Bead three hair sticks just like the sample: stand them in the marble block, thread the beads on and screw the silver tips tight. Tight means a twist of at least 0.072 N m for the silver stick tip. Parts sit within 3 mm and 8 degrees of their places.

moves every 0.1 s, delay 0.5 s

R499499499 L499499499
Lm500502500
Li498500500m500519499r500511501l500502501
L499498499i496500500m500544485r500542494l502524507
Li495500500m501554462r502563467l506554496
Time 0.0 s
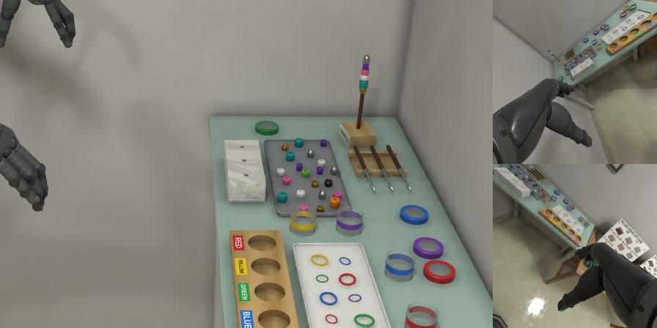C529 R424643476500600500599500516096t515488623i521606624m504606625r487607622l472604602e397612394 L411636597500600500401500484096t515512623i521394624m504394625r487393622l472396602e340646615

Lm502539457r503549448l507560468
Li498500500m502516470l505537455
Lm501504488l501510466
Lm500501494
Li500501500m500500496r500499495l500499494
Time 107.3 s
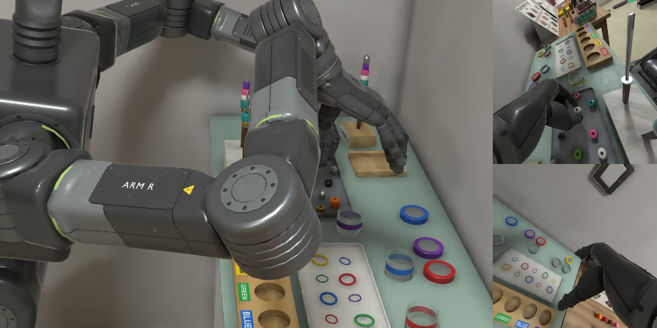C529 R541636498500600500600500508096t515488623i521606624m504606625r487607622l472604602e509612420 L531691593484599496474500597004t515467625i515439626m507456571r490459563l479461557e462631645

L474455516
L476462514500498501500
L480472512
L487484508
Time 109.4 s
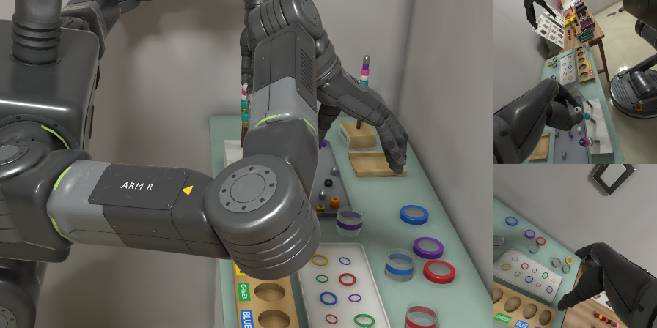C529 R541636498500600500600500508096t515488623i521606624m504606625r487607622l472604602e509612420 L507658607484599495467499594004t515467625i515439626m507456571r490459563l479461557e437627651

L499506499t500499500i500501500r500500499
Lt500501500i500499500r500500501
L499500499t500501500i500499500r500500501
Lt500502500i500498500
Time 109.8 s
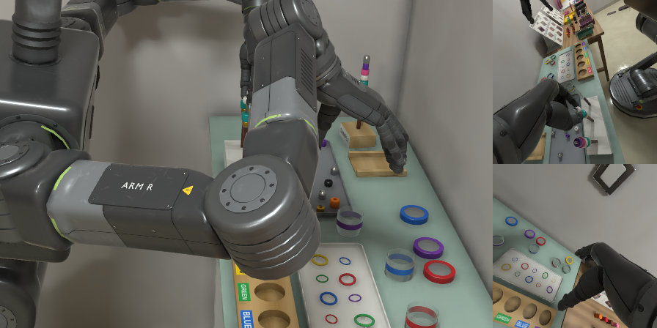C529 R541636498500600500600500508096t515488623i521606624m504606625r487607622l472604602e509612420 L507665607484599495467499594004t515467625i515439626m507456571r490459563l479461557e436628651

Lt500503500i499497500
Lt500504500i499496500
Lm500500502r500500501l500500501
Li500499500r500500502l500500502
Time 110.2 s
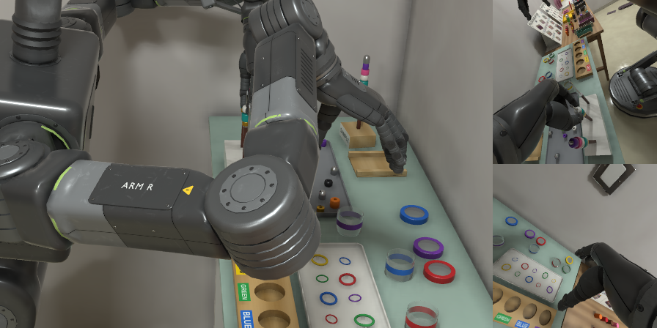C529 R541636498500600500600500508096t515488623i521606624m504606625r487607622l472604602e509612420 L507668607484599495467499594005t515468625i515438626m507456570r491459563l479461557e436629651

Lm500500502
L499496499m499500502r500501501
L500492499
L507491498500499500500
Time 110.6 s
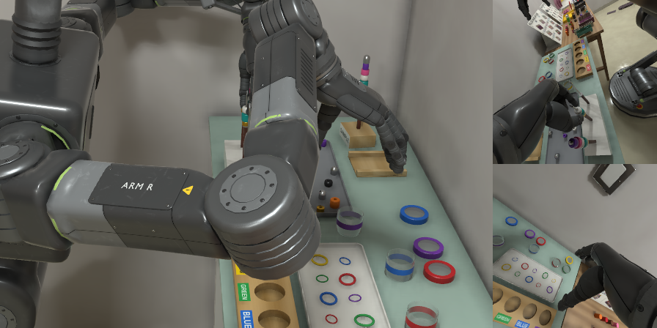C529 R541636498500600500600500508096t515488623i521606624m504606625r487607622l472604602e509612420 L507668607484599495467499594011t515471625i515435626m507456571r491459563l479461557e436629651

L518494498499497501500m500500501r499500501
L528502497498492503500t500501500e523495497
L533513498497487505500e524496496
L530522498496483506500
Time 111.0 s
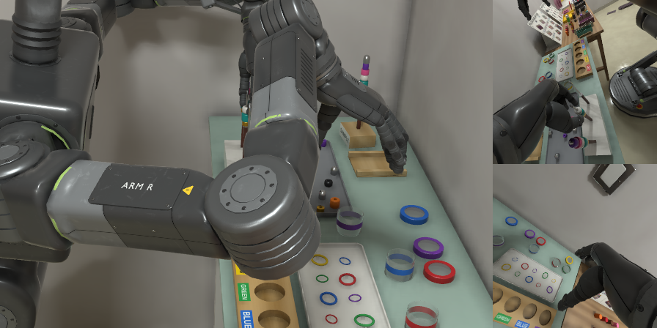C529 R541636498500600500600500508096t515488623i521606624m504606625r487607622l472604602e509612420 L507667607484599495467499594012t515472625i515434626m506456574r491460565l479461559e436629651

L524527499496481506500
L518530499496480506500
L513534499496480506500
L509537500496482505500
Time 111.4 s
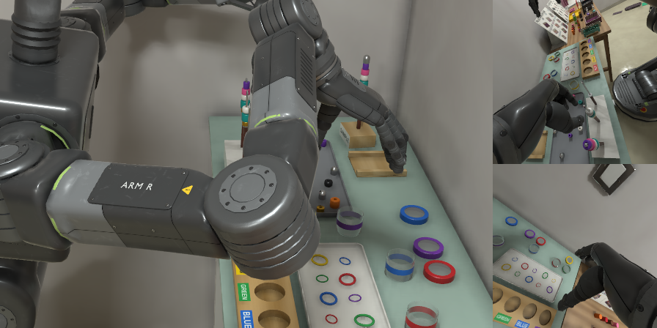C529 R541636498500600500600500508096t515488623i521606624m504606625r487607622l472604602e509612420 L517668606481598491458500591012t515473625i515434626m506457574r490460566l479461559e443627650

L506539500496485504500
L504534500498489503500
L501525499499494501500
L500513499
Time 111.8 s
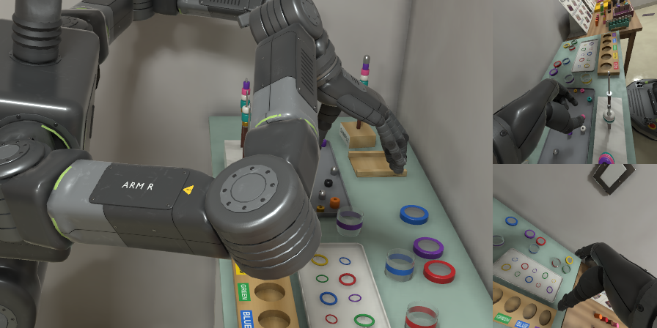C529 R541636498500600500600500508096t515488623i521606624m504606625r487607622l472604602e509612420 L525680606476595479436500577013t515473625i515434626m506457574r490460566l479461559e447629649

hold
L499500499
L499499499500500500500
hold
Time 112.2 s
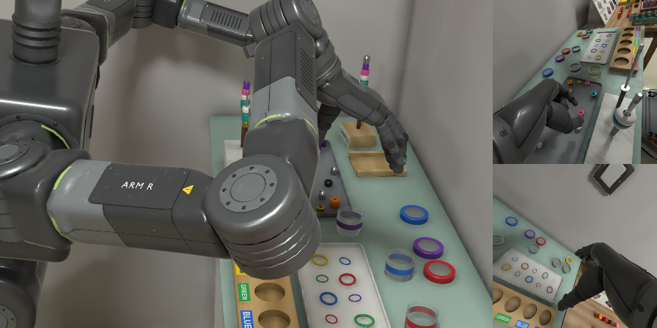C529 R541636498500600500600500508096t515488623i521606624m504606625r487607622l472604602e509612420 L527693606475593472424500566013t515473625i515434626m506457574r490460566l479461559e448632649

L499499499
L501502496
L502507493
L503514492e511501497
L503518493
L502516496
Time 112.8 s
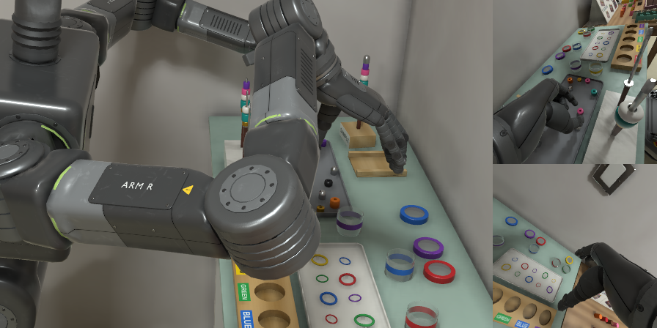C529 R541636498500600500600500508096t515488623i521606624m504606625r487607622l472604602e509612420 L527695606476593471424500565013t515473625i515434626m506457574r490460566l479461559e448633649

L500513498t500496500i500503500
L499507499500499500500t500494500i500506500
L499503499
Lt500495500i501506500
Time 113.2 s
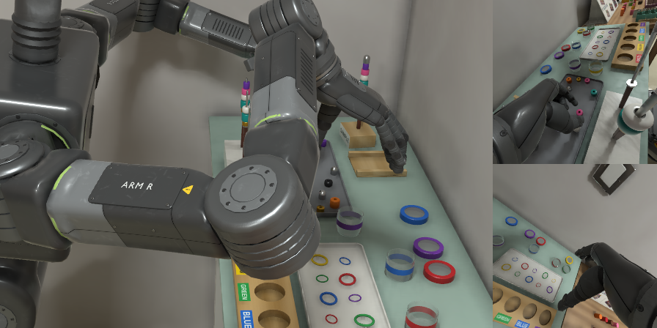C529 R541636498500600500600500508096t515488623i521606624m504606625r487607622l472604602e509612420 L528699604475593472424500566013t515473625i515434626m506457574r490460566l479461559e451633649

Lt500498499i500503499
Lt500497499i500504499m500500498r500500498l500500499
Lm500500497l500500498
Lm500500497r500500497
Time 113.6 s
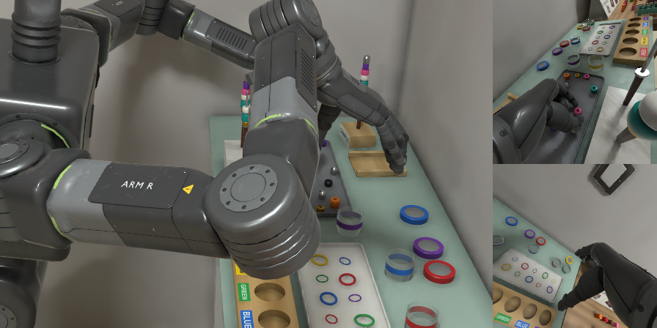C529 R541636498500600500600500508096t515488623i521606624m504606625r487607622l472604602e509612420 L528704603476593471424500565008t515470625i515437626m506456574r490460566l479461559e452635648

Lm500500498r500499498
hold
hold
L499493499
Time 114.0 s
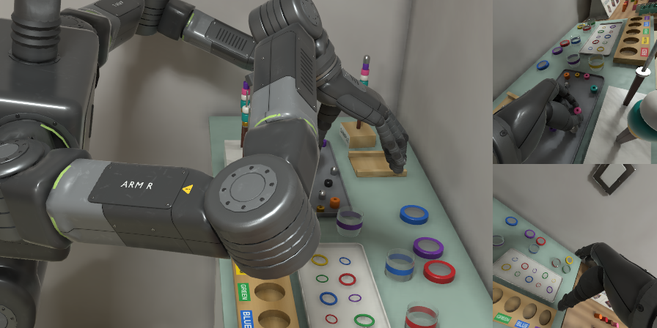C529 R541636498500600500600500508096t515488623i521606624m504606625r487607622l472604602e509612420 L528704603476593471424500565005t515468625i515440626m506456572r490460564l478461558e452635648

L498486499
L495472501
L491461502
L485449504
L481445505
L478442507
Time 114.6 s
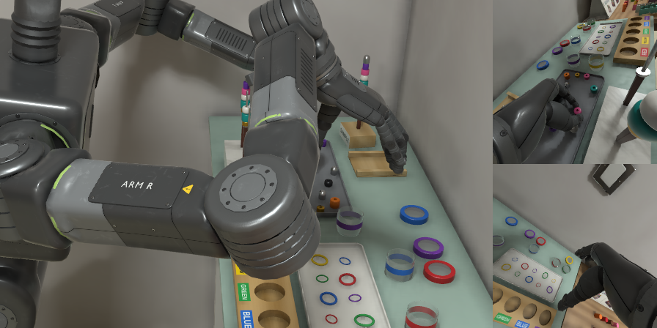C529 R541636498500600500600500508096t515488623i521606624m504606625r487607622l472604602e509612420 L528704603476593471424500565006t515468625i515440626m506456571r490459563l478461557e452635648

L477442507
L476443508
L476445507500501501500
L478453506
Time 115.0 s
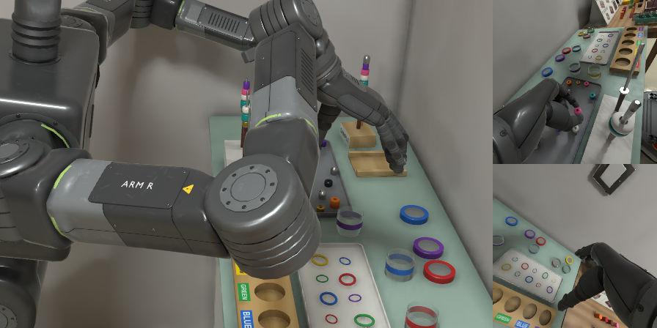C529 R541636498500600500600500508096t515488623i521606624m504606625r487607622l472604602e509612420 L524687605476593471424500565006t515468625i515440626m506456571r490459563l478461557e443631650

L481463505
L487478504
L491489502
hold
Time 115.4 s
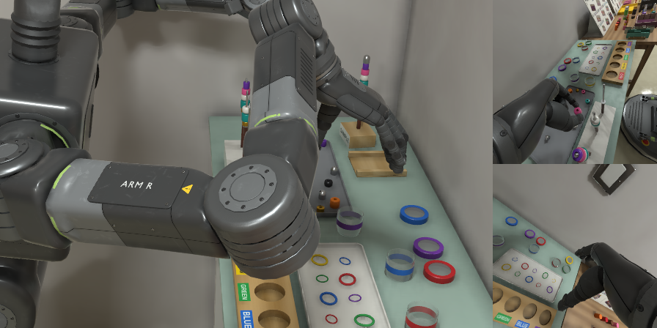C529 R541636498500600500600500508096t515488623i521606624m504606625r487607622l472604602e509612420 L515665608476593471424500565006t515468625i515440626m506456571r490459563l478461557e433628651

hold
hold
L498502495
L496504491
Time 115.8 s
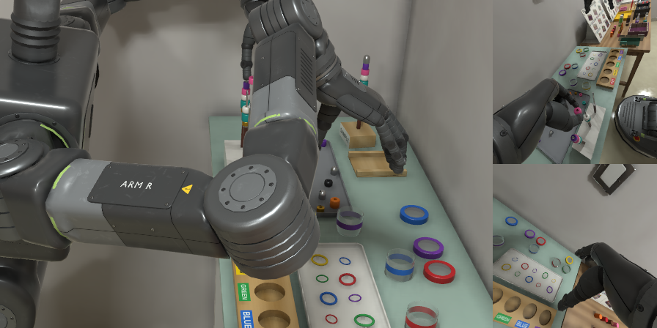C529 R541636498500600500600500508096t515488623i521606624m504606625r487607622l472604602e509612420 L509653610476593471424500565006t515468625i515440626m506456571r490459563l478461557e430628651

L496507490
L497508493
L498509496
L499509498
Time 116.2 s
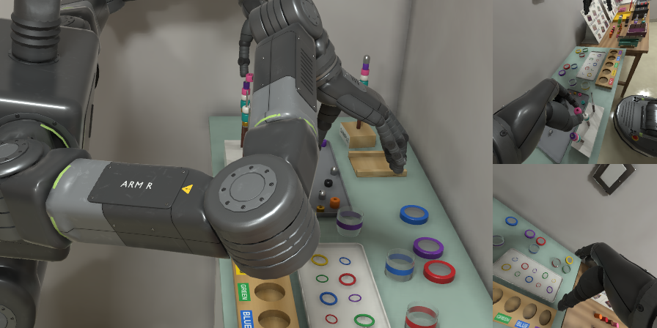C529 R541636498500600500600500508096t515488623i521606624m504606625r487607622l472604602e509612420 L508653610475593471424500565006t515468625i515440626m506456571r490459563l478461557e429628651

L499512499
L499516499
L499515499
L499512499t501498499i500502499m500500499l501500499
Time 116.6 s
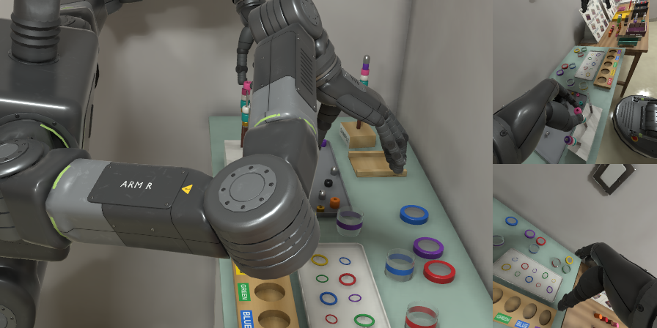C529 R541636498500600500600500508096t515488623i521606624m504606625r487607622l472604602e509612420 L507656607475593471424500565006t515468625i515440626m506456571r490459563l478461557e428629651

L499507499t500499500i500501500m500500499l500500499
L499503499t500501500i500499500m500500501l500500501
Lt500501500i500499500m500500501l500500501
Lt500502500i500498500
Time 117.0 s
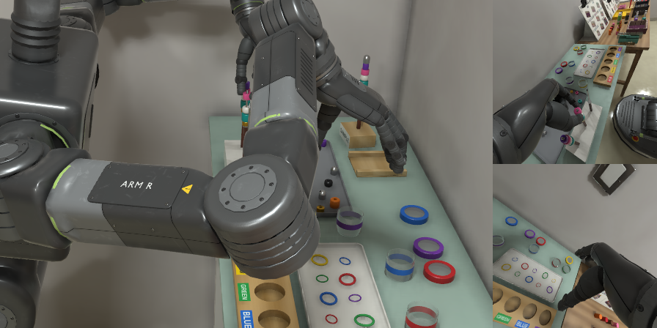C529 R541636498500600500600500508096t515488623i521606624m504606625r487607622l472604602e509612420 L507662607475592471424500565006t515468625i515440626m506456571r490459563l478461557e427629651

Lt500503500i500497500
Lt500504500i499495500
Lt500501500m500500501r500500502l500500501
hold
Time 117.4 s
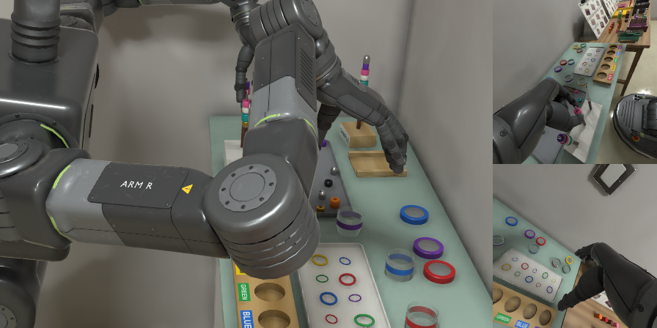C529 R541636498500600500600500508096t515488623i521606624m504606625r487607622l472604602e509612420 L507665607475593471424500565007t515470625i515439626m506456572r490459563l478461557e427629651

Lm500500502l501500502
L500497499r500501501
L500493499m500501501r500501501
L504492501501499500500
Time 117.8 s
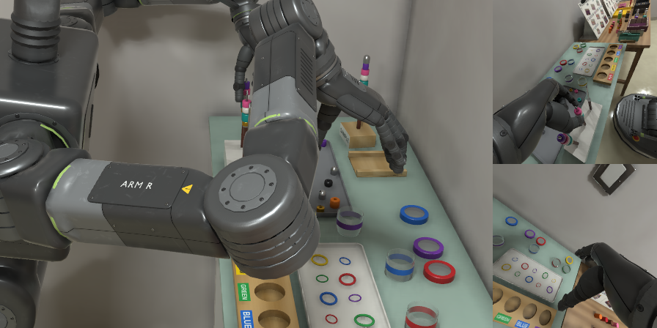C529 R541636498500600500600500508096t515488623i521606624m504606625r487607622l472604602e509612420 L507665607475593471424500565013t515473625i515435626m506456572r490459563l478461558e427629651

L512495505501498500500i500501500
L522503510500494500500t500498500i500502500
L529512513500489499500
L530519514500484499500
L527522513501482500500
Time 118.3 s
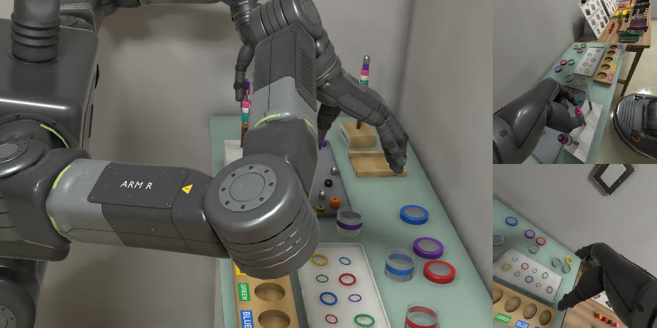C529 R541636498500600500600500508096t515488623i521606624m504606625r487607622l472604602e509612420 L507663607475593471424500565012t515472625i515434626m506456574r490460566l479461560e428629651

L523524511501480500500
L521525509501480499500
L519529508500479499500
L517532508500480499500
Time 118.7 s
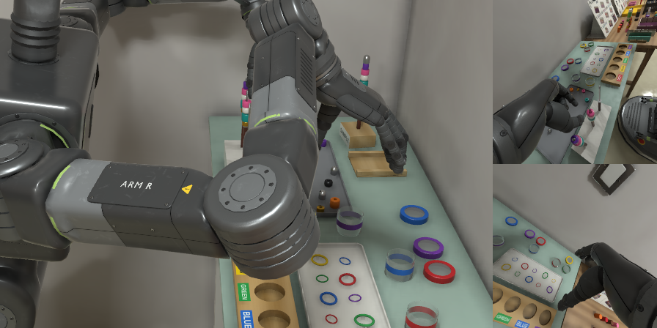C529 R541636498500600500600500508096t515488623i521606624m504606625r487607622l472604602e509612420 L517666611478593469418500557010t515471625i515435626m506457574r490460566l479461560e433629651

L513535506501482499500
L509536504501486500500
L505532502500491500500
L502523501
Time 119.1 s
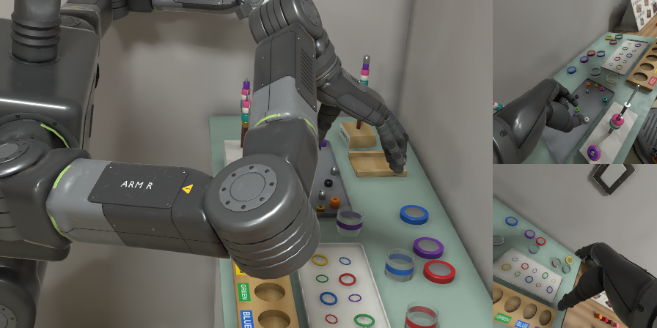C529 R541636498500600500600500508096t515488623i521606624m504606625r487607622l472604602e509612420 L526676616487593465406499534009t515470625i515435626m506457574r490460566l479461560e434630651

L500512500501498499500
hold
hold
hold
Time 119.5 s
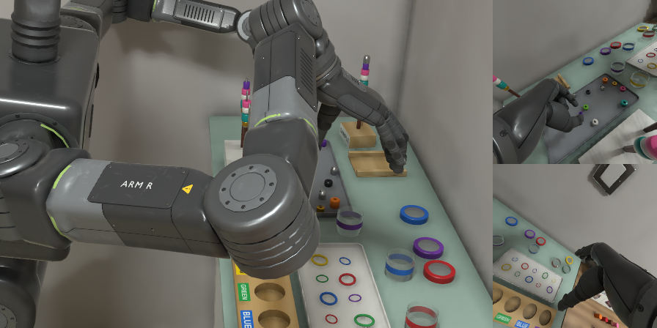C529 R541636498500600500600500508096t515488623i521606624m504606625r487607622l472604602e509612420 L532690619495593463401499512009t515470625i515435626m506457574r490460566l479461560e435632651

hold
L503503497
L505508495499501500500
L506515494
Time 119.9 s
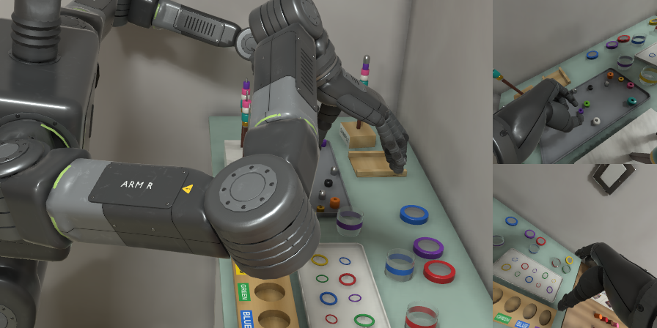C529 R541636498500600500600500508096t515488623i521606624m504606625r487607622l472604602e509612420 L532695619496593464400500509009t515470625i515435626m506457574r490460566l479461560e435632651

L505518496
L503516497
L501512498t500497500i501505500
L500507499t500495500i501507500
Lt500495500i501507500
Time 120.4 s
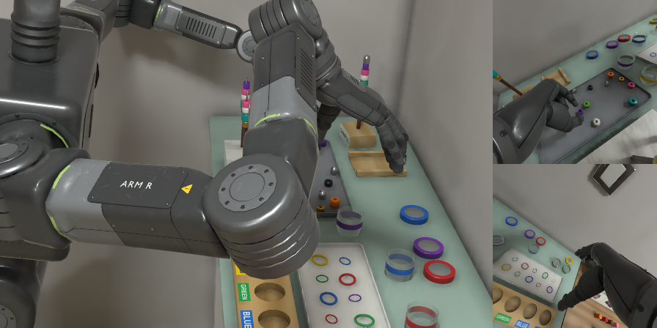C529 R541636498500600500600500508096t515488623i521606624m504606625r487607622l472604602e509612420 L534697618496593463401500510009t515470625i515435626m506457574r490460566l479461560e438633651

L499500499t500495500i501507500
L499499499t500498499i500504499
Lt500497499i500505498m500500499r500500499l500500499
Lm500500498r500499498l500500498
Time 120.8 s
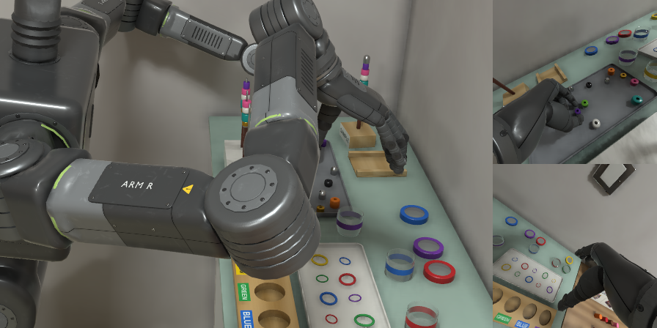C529 R541636498500600500600500508096t515488623i521606624m504606625r487607622l472604602e509612420 L535704617496593463401500510006t515469625i516438626m506457574r490460566l479461560e440635651

Li500503499m500500497
Lt500496499r500499498l500499498
hold
hold
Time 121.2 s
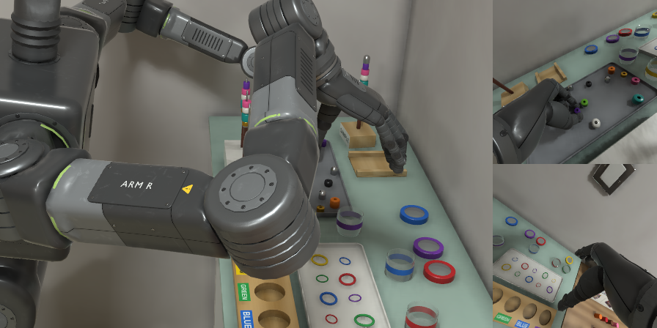C529 R541636498500600500600500508096t515488623i521606624m504606625r487607622l472604602e509612420 L535704617496593463401500510002t515467625i516443626m506457574r490460566l479461560e440635650

L499494499
L499488499
L496477498
L491468497500501499500
L484458496500503500500
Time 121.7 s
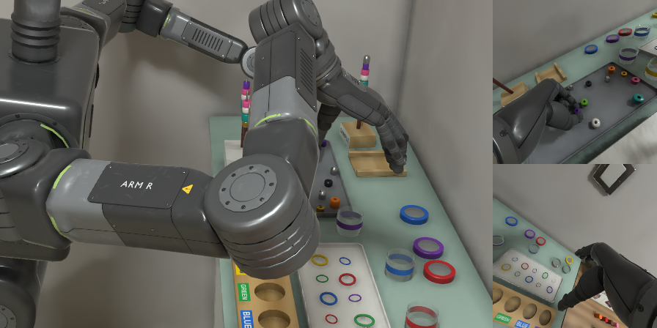C529 R541636498500600500600500508096t515488623i521606624m504606625r487607622l472604602e509612420 L535704617496593463401500510002t515467625i516443626m506457571r490459563l478460557e440635650

L479452495500506500500
L475448493500508500500
L473449493500510500500
L472450492499511500500
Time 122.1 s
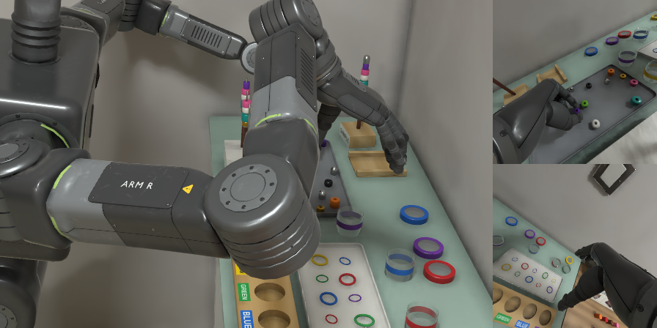C529 R541636498500600500600500508096t515488623i521606624m504606625r487607622l472604602e509612420 L534699617496593463401500510002t515466625i516443626m506457571r490459563l478460557e437633651

L472450492499511500500
L471451492500509500500
L471454492500508501500e487500500
L474461493500506501500e489502500
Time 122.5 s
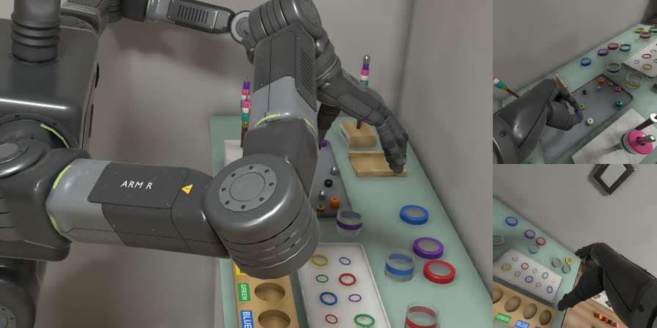C529 R541636498500600500600500508096t515488623i521606624m504606625r487607622l472604602e509612420 L526681615494593464402500518002t515466625i516443626m506457571r490459563l478460557e428630651

L478471494e491503500
L485484495e492501500
L491494496e494501500
L496499498e498501500
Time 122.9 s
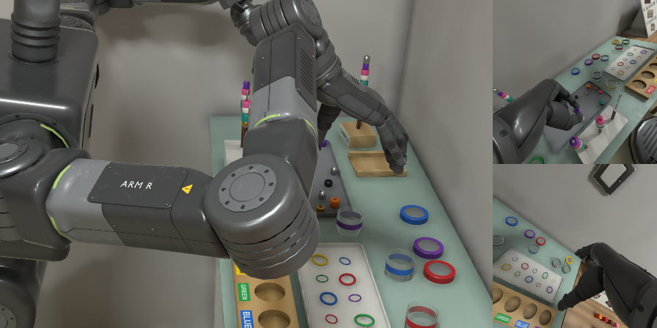C529 R541636498500600500600500508096t515488623i521606624m504606625r487607622l472604602e509612420 L515662612490593465405501530002t515466625i516443626m506457571r490459563l478460557e421629651

hold
L499499499500501500500
hold
hold
